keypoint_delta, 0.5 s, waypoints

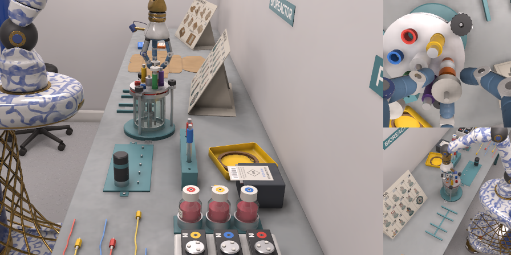R -111 428 1490, -3 100 -1, 75 3 66, 34, tips 0 -25 147, 22 13 147, -22 12 147. Base. Camera 668, 1 41 91, 100 -3 0

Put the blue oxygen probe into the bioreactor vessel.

R518442445507501500494500500t500501500i498499500m502499500 B500500500
